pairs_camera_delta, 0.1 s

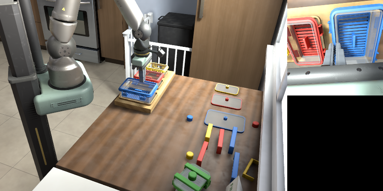R -6 -75 1199, 1 81 58, -37 54 -75, 3. Base. Camera 686, 1 -84 -55

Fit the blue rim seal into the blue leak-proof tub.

position x=+0 y=+0 z=+0 rotation rx=+0.5 ry=+0.0 rz=+0.0 grip=+10 | base forward=+0 left=+0 turn_left=+0.0
